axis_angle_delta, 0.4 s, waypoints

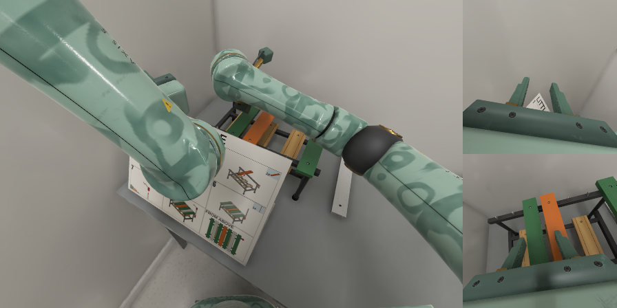R 622 -96 204, 58 -37 -72, -54 -84 -1, 58. L 460 164 376, 81 58 1, 58 -81 1, 43. Base. Camera 161 -3 541, 63 -3 -78, -4 -100 0

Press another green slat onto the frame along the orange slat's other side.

right position: -2.0 -8.7 1.2; rotation: 0.04 0.14 -0.99 3.2
left position: 0.0 0.0 0.0
base: 0.0 0.0 0.0
